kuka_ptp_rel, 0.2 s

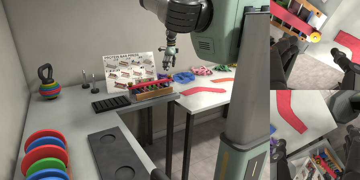R joints 124 54 -125 129 -73 11 10, 420 -271 261, 1 0 -100, -87 49 0, 126, tips 0 -76 145, 23 74 147, 0 74 147, -23 74 147. L joints 106 -4 -120 80 -61 21 -66, 534 -58 192, 0 -1 -100, 48 -88 1, 73, tips 0 45 146, 23 -45 147, 0 -46 147, -23 -99 133. Torso joints 900. Base. Camera -487 682 548, 84 -37 -39, -42 -91 -4

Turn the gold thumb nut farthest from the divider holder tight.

R: PTP_REL {A1 -0.01, A2 -0.02, A3 0.00, A4 -0.05, A5 0.01, A6 0.01, A7 -0.03}
R: GRIP(126.0)
L: PTP_REL {A1 3.60, A2 0.85, A3 2.14, A4 1.17, A5 -2.35, A6 2.74, A7 -0.05}
L: GRIP(89.4)
